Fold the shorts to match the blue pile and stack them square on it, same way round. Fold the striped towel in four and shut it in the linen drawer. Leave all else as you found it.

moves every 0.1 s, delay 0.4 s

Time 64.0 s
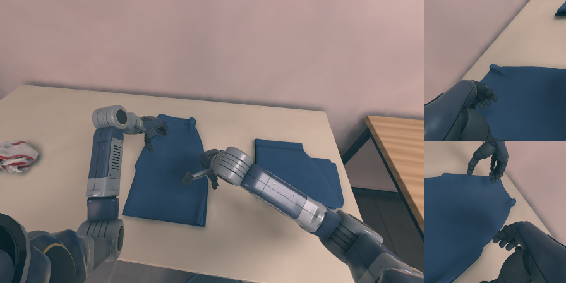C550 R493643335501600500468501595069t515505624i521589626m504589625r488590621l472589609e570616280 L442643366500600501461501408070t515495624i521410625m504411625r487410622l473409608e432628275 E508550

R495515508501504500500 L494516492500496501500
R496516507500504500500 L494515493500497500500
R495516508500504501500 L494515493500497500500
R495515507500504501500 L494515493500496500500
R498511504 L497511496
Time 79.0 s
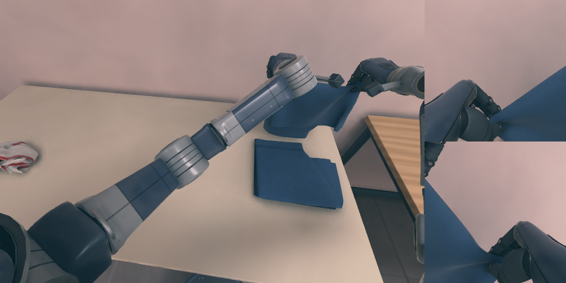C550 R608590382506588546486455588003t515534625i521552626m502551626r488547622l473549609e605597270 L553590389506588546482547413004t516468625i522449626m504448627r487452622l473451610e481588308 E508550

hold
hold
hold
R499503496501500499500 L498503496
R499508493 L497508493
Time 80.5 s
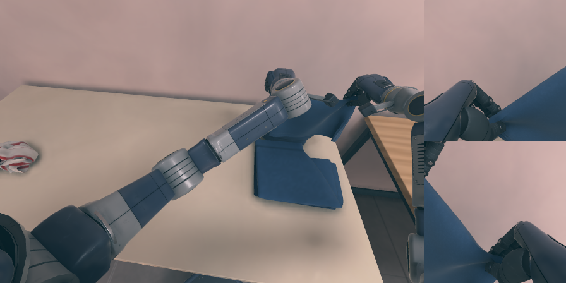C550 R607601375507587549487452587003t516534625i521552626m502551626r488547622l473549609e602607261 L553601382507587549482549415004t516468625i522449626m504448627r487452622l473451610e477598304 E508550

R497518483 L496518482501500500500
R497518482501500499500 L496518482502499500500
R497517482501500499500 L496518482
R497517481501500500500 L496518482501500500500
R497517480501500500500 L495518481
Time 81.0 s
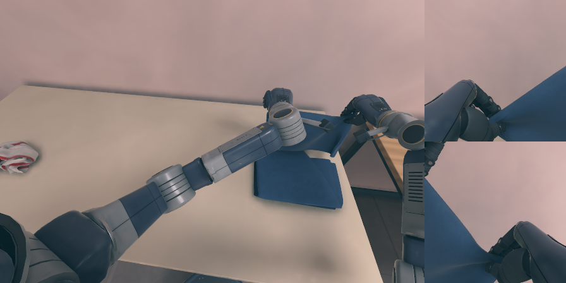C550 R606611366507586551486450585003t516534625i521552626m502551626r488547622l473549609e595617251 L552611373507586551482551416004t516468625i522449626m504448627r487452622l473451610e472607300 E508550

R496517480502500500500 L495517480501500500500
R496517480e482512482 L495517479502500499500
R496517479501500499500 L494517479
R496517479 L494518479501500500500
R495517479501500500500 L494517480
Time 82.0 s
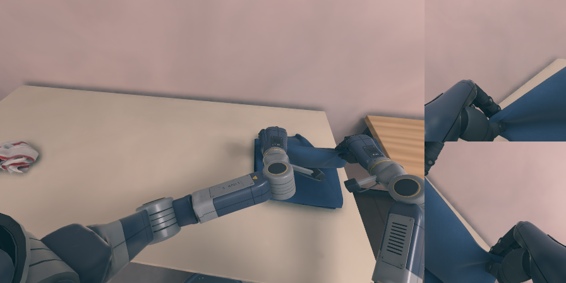C550 R603631345508583555486446583003t516534625i521553626m502552626r488547622l473549609e572631233 L548630353508583555483555418004t516468625i522449626m504448627r487452622l473451610e464621287 E508550

R495517479502500500500 L494517479501500500500
R495517479 L494517479501500500500
R496517479501500500500 L495518480501499500500e493505491
R496517480 L495518480501499500500
R495516481501500499500 L495517480501500500500
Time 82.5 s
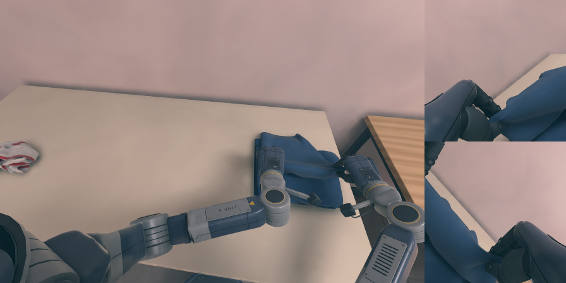C550 R601640335508582557486444582003t516534625i521553626m502552626r488547622l473549609e553634231 L546640342508582557483557420004t516468625i522449626m504448627r487452622l473451610e460626279 E508550

R496511483 L495512483501500500500
R497506486 L496507487
R498505488 L497506488
R498505489 L497506488
R498505488 L497505488
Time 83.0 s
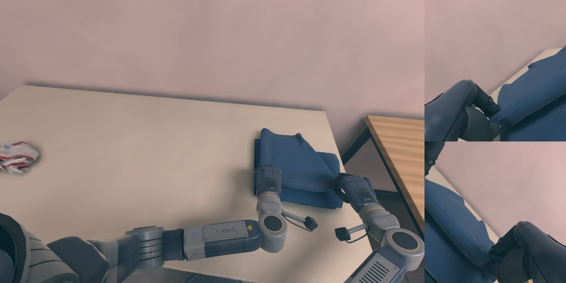C550 R599649325509581558486443581003t516534625i521553626m502552626r488547622l473549609e539633233 L545649333508581558483559421004t516467625i522449626m504448627r487452622l473451610e457629274 E508550

R498504489 L497505488
R498503492 L497503492
L498502496
hold
hold
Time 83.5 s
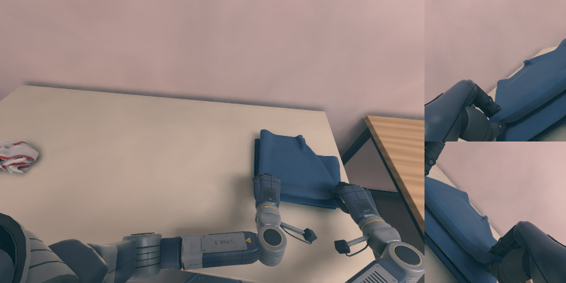C550 R598652319509581559485443581003t516535625i521553627m502552626r488547622l473549609e534632234 L544652327508581559484559421004t516467625i522448626m504448627r487452622l473451610e456630271 E508550

hold
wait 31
R498503498501500500500 L497502497501500500500
R496504496 L495503496
R495504495501500500500 L494504495501500500500
R495504496502500500500e496499497 L494504495502500500500
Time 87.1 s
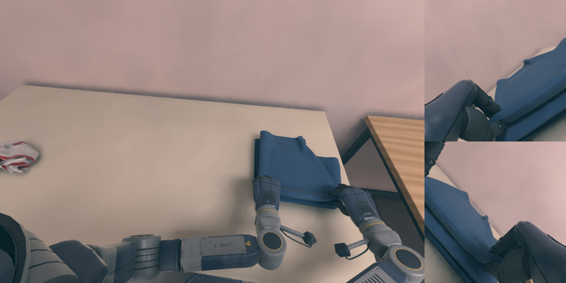C550 R598652319509581559485443581003t516535625i521553627m502552626r488547622l473549609e533632234 L544652327508581559484559421004t516467625i522448626m504448627r487452622l473451610e456630271 E508550

hold
L497504498
hold
hold
R499502499
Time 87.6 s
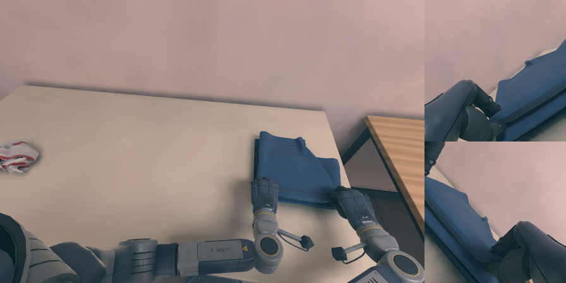C550 R597653318509578562485440578003t516535625i521554627m502552626r488547622l473549609e530631234 L542652325509578562484562423004t516467624i522448626m504448627r487452622l473451610e454631269 E508550

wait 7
Rt504541479i497472487m503487493l499500500 Lt504459480i496526487m501515492l499499500
Rt502526489i499485493m502497496r499508501l498507501 Lt502472489i497513494m500504496r500493500l498492501
Rt499501498i500506498m501512499r499519501l498517501 Lt500497498i499492499m500488500r499479502l498483501
Rt498486500i499518499m501515499r499522500l501522500 Lt499513500i500482499m500485499r500480500l500478500
Rt498484500i498519499m501515499r501514499l501517499 Lt499517501i501482499m500483498r501487499
Rt499482501i498516499m501513500r501509499 Lt499518501i500485498m500488498r501492498l501492499
Rt499483500i500505499m501507500l501505500 Lt499518501i500495499m500494499l501496499
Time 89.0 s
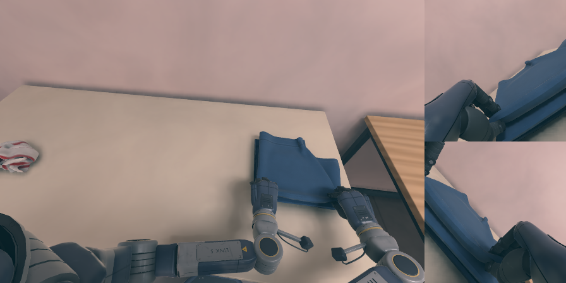C550 R597653318509578562485440579004t517535624i523554627m503554626r487552622l471553610e530631234 L542652325509578561484562423005t516466624i521445627m504445627r487448622l471446610e454631269 E508550

Rt499484501i500499500m500502500 Lt498518501i500501500m500499500
Rt499484501 Lt498518501m500501500
Rt500485502 Lt498518501l500499500
Rt500485502 Lt498518502
Rt500484502 Lt498518502
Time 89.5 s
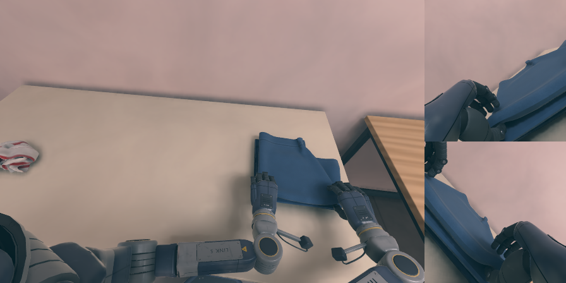C550 R597653317509578561485440579033t515526622i521575625m504573625r488572622l472575609e531631234 L542652326509578562484562423031t516472622i521425625m504426625r488427622l472426609e454631268 E508550

Rt500484502 Lt497518502
R499503498t501484502 L499504496t497518502
R499503496t501485502 L499504495
R499503496t501486502 L499504494
R499503496 L499505494t498516502
R499502496t502487502 L499504495
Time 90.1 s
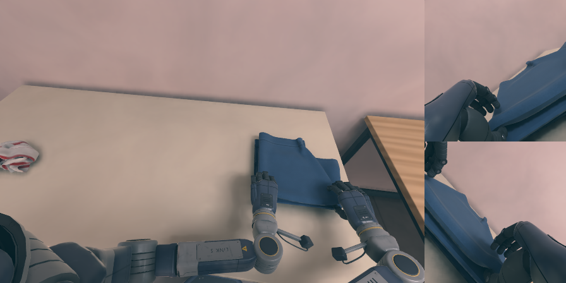C550 R597652317509578561485440579035t514522623i521573625m504573625r488573622l473576610e531631234 L542651325509578562485562423035t516477623i521428625m504427625r487427622l472425609e454631269 E508550

R499502496 L500504495
R499502496 L500504495
R498502496t502490500 L499504495
R498501497t502492500 L499503495t500513500
R499498497t500504500 L499504494
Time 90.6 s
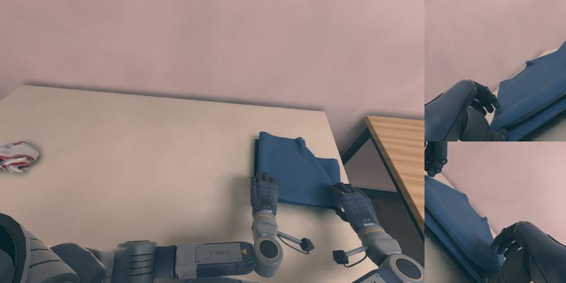C550 R596652315509579561485440579039t514518625i521573625m504573625r488573622l473576610e529631235 L541651324509578562484562423037t514479625i521428625m504427625r488427622l472425609e454632268 E508550

R499497496t499510499 L499499495t501494499
R498497493t499510499 L499498493t501488499
R497496488499500500500t499507499 L498496488499500500500t501488499
R496493483498500500500 L497493483498500500500
R496490480496500501500 L497489480497500501500
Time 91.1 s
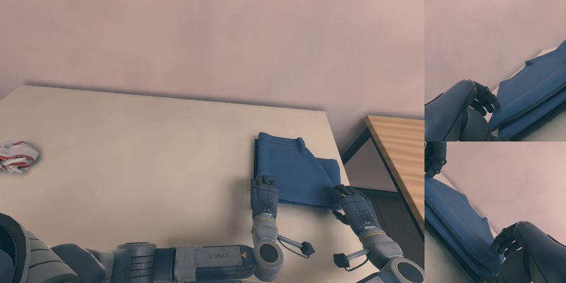C550 R596652313509579561485440579043t516514625i521573625m504573625r488573622l473576610e528631235 L541651321509579561484562423048t514491625i521428625m504427625r487427622l472425609e453632267 E508550

R496486479495499501500 L496486479495500501500
R497481480493499501500e502501496 L496481480493500501500
R497477482491500501500 L497477482491500501500
R498474486490500501500 L498475485490500502500
R498474489490500502500 L498474490489500502500
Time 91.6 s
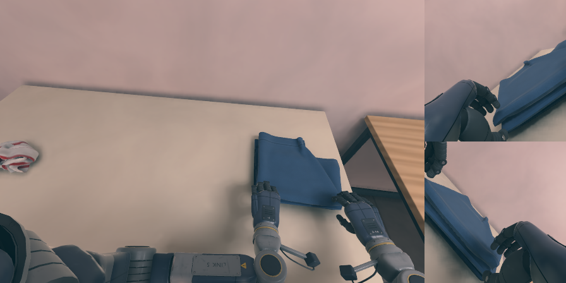C550 R594647304508582557486445582037t515521624i521573625m504573625r488573622l473576610e525629236 L540647312508582557483557420037t515479624i521428625m504427625r488427622l472425609e453632265 E508550

R498475493490500502500 L499475493490500501500
R499479495492500501500 L499479495492500501500
R499488497496500501500 L499488497
hold
R499499499500500500500 L499499499500500500500
